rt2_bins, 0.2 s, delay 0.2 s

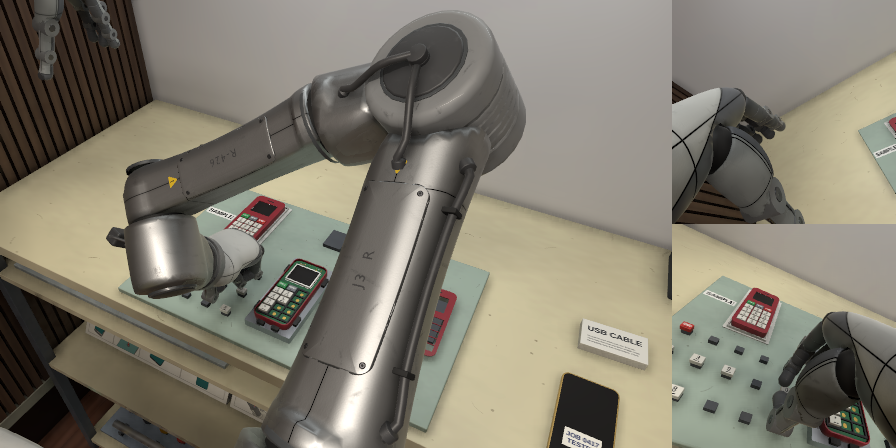R 491 18 47, 14 19 -97, 96 -26 9, 0, tips 18 39 122, 19 62 124, 7 47 80, -10 44 71. L 595 263 323, 0 0 -100, -100 0 0, 104, tips 9 10 133, 25 -112 135, 7 -113 135, -11 -113 131. Camera 25 -299 628, 73 23 -65, 32 -95 2

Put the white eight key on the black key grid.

0 127 150 127 127 127 128 255 128 128 128 128 128 128 128 128 128 128 128 128 128 128 128 128 128 128 0 128 128 128 128 128 128 128 128 128 128 128 128
